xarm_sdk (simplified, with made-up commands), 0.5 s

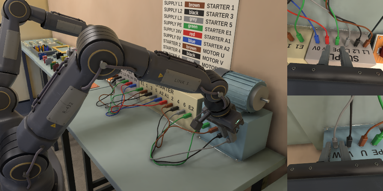R 625 -399 88, 49 0 -87, 0 100 0, 21. L 589 266 143, 50 0 -86, 0 100 0, 24. Base. Camera 5 -831 526, 52 76 -39, 83 -56 0
right.set_servo_cartesian([624.7, -398.6, 88.4, 180.0, 29.5, -179.9])
right.set_gripper_position(164)
left.set_servo_cartesian([588.6, 265.8, 142.7, -179.7, 30.2, -179.9])
left.set_gripper_position(186)
base.move(0.0, 0.0, 0.0)

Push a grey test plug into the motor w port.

right.set_servo_cartesian([577.6, -338.8, 144.8, 180.0, 29.6, -180.0])
right.set_gripper_position(357)
left.set_servo_cartesian([545.1, 234.7, 178.6, -179.7, 30.3, -179.9])
left.set_gripper_position(467)
base.move(0.2, 0.0, 0.0)
